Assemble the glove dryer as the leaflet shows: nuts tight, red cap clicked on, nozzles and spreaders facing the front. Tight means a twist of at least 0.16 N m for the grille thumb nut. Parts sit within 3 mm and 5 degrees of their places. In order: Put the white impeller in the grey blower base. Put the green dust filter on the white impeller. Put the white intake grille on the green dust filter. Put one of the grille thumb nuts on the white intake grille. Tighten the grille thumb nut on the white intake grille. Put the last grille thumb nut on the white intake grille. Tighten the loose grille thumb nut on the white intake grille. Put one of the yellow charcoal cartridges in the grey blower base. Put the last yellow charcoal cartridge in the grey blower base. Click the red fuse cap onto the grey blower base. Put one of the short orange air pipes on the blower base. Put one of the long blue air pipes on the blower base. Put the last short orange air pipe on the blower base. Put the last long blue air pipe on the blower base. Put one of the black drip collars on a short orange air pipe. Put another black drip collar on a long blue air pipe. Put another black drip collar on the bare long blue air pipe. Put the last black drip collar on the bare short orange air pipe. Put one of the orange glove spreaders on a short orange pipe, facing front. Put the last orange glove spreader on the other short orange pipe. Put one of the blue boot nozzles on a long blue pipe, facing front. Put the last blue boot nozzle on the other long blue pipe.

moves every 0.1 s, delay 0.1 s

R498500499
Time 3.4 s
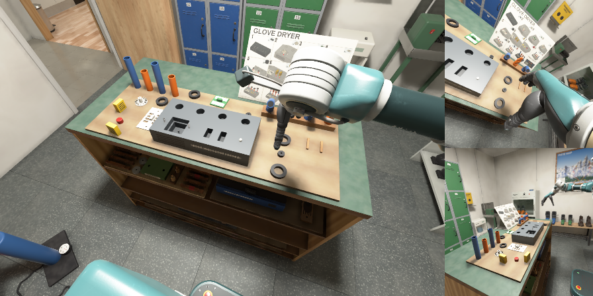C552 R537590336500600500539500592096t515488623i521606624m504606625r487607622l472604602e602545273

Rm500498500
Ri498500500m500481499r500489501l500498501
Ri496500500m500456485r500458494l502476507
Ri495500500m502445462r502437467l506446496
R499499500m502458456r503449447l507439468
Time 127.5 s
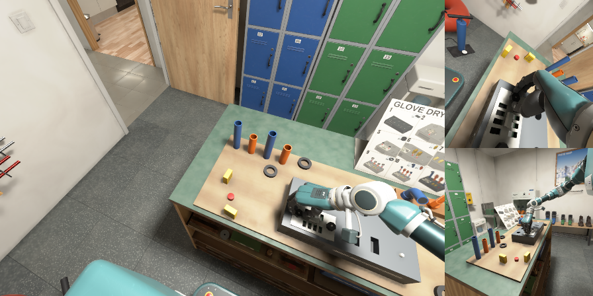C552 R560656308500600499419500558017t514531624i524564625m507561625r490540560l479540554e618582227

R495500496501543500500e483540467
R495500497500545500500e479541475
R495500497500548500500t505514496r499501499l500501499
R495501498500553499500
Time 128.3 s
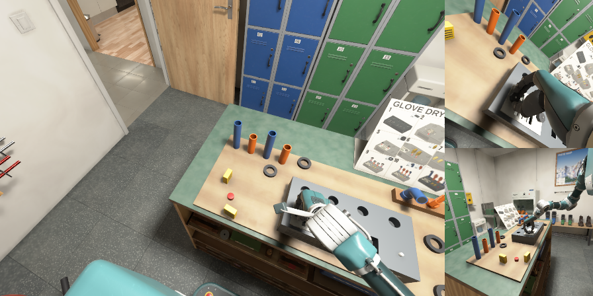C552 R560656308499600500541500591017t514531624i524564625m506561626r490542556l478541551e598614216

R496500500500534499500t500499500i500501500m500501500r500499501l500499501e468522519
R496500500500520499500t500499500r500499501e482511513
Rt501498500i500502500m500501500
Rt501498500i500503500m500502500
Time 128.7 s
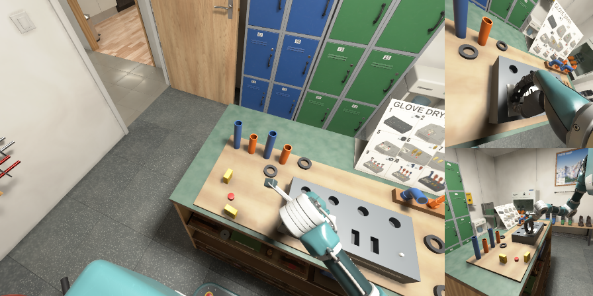C552 R560656307500600501578500562019t512529624i524565625m506563626r490542556l478541551e586624223

R497500500500500500500t501496500i500505500m500505500
Rt501494500i500506500m500510500r500500503l501500502
Ri500503500m500509499r500499503l501499505
R499499499500499500500t501497500m500504500r500499507
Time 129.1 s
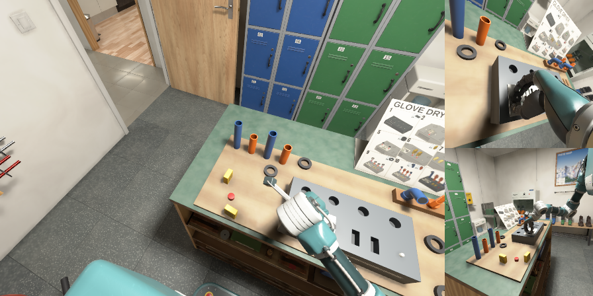C552 R560656308500600501580500559027t513526624i524569625m506567626r490542557l478541552e585624224

R500498499500492500500l500499502
R500497499500482500500t501500500m500498500r500499504l500500502
R499497499500469500500r500500502
R499498499500459500500r500500502
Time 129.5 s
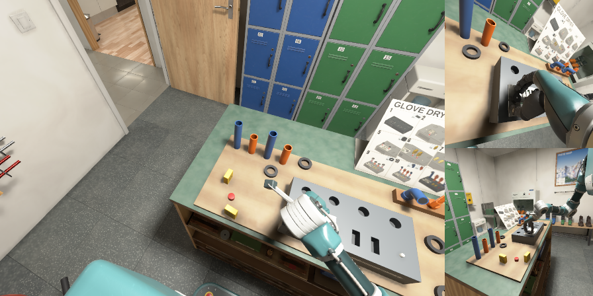C552 R560656307500600500573500568035t514522624i524571625m506573625r490540564l478539556e588622221

R499499500500451500500l501500502e545459480
R499499500500446500500
R499499500499445501500
R499499500499447501500
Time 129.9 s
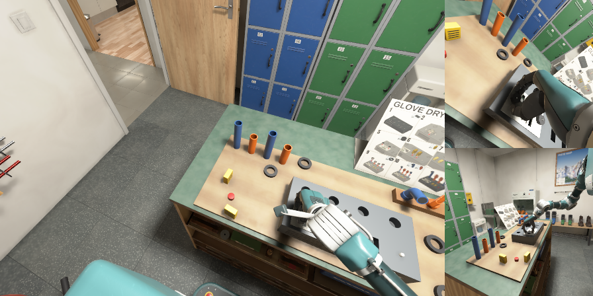C552 R560656308501600500517500599034t515522624i524571625m506572625r490540566l479540559e604608215

R499498500500451501500
R500498500501454502500e520464513
R500499500500456502500
R501499501500457501500
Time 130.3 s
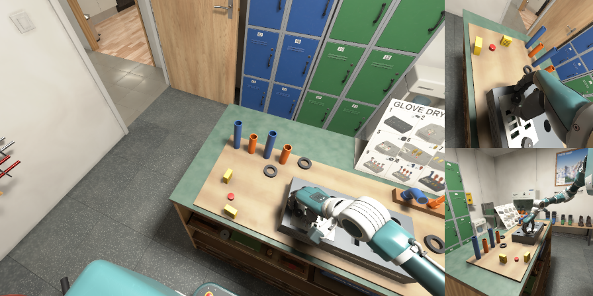C552 R559655307501600499456501590034t515522624i524571625m506572625r490540566l479540559e614593217

R498499501500457501500
R498498501500454501500
R497499500500448501500
R498499500500444501500
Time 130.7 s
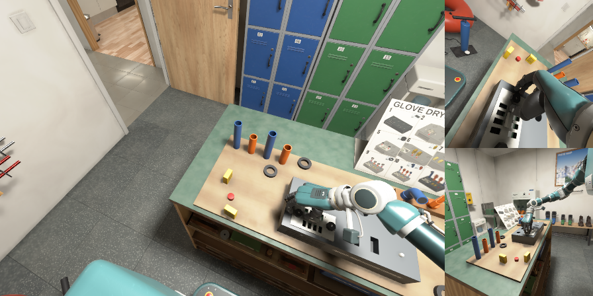C552 R560656308500600500409500542034t515522624i524571625m506572625r490540566l479540559e615589227

R498500500500443500500
R498499501500443500500
R498499500499443500500e481494551
R498500500499445499500t500505500i500495500m500495500
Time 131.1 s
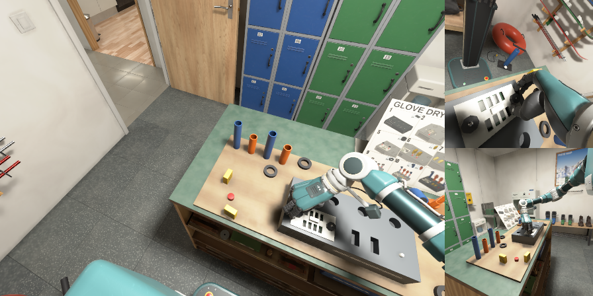C552 R560655308499600501406500465034t515522624i524571625m506572625r490540566l479540559e609592244

R499501500500449499500e482490541
R499502499499456499500i500495500m500495500
R500501499499466499500t500504500i500495500m500495500
R499501499t500504500i500495500m500495500
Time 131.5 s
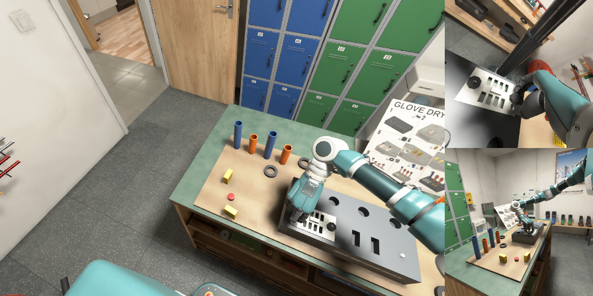C552 R560656308499600500451500413025t515527624i524567625m506567625r490540566l479540559e602588260

R499500500500504499500t500504500i499500500m500495500
R500500500500523499500t500501500i499500500m500495500
R500500499500537499500t500499500m500498500
R499500499500546499500t501505499i500495499m500497499
